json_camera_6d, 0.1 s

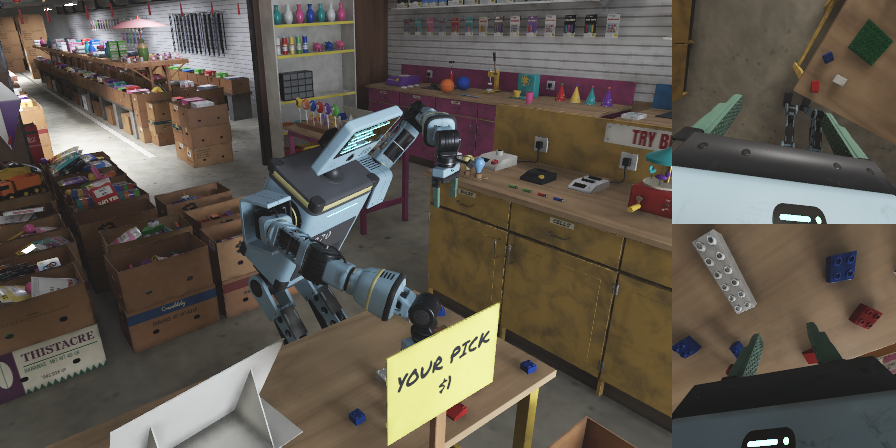R 234 410 1386, 4 92 38, 94 -17 31, 62. L 382 -89 1809, 5 92 38, -64 32 -70, 110. Base. Camera 984, -4 -92 -38
{"right": {"position": [0.234, 0.410, 1.386], "rotation": [-0.349, -0.345, 0.871, 0.936, -0.173, 0.306], "gripper": 0.062}, "left": {"position": [0.382, -0.089, 1.809], "rotation": [0.766, 0.208, -0.609, -0.641, 0.319, -0.698], "gripper": 0.110}, "base": [0.000, 0.000, 0.000]}

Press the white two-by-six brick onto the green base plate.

{"right": {"position": [0.216, 0.393, 1.392], "rotation": [-0.383, -0.334, 0.861, 0.923, -0.183, 0.339], "gripper": 0.062}, "left": {"position": [0.382, -0.089, 1.809], "rotation": [0.766, 0.207, -0.609, -0.641, 0.319, -0.698], "gripper": 0.110}, "base": [0.000, 0.000, 0.000]}
